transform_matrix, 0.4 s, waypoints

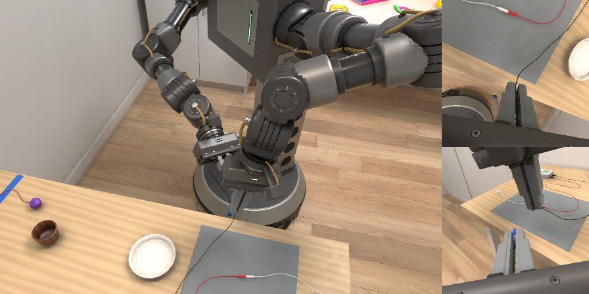R 401 414 73, 8 94 -34, 99 -2 16, 4. L 441 481 89, 28 1 -96, 84 -48 25, 4. Camera 690 799 682, -38 -59 -71, -85 53 2
right matrix: -0.146 0.986 0.080 0.401 0.350 -0.024 0.936 0.414 0.925 0.165 -0.342 0.073; gripper: 0.004
left matrix: 0.462 0.840 0.284 0.441 0.875 -0.483 0.006 0.481 0.142 0.246 -0.959 0.089; gripper: 0.004

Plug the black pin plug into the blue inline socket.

right matrix: -0.146 0.986 0.080 0.401 0.350 -0.025 0.936 0.414 0.925 0.164 -0.342 0.073; gripper: 0.000
left matrix: 0.097 0.977 0.187 0.434 0.994 -0.104 0.027 0.474 0.046 0.184 -0.982 0.092; gripper: 0.000
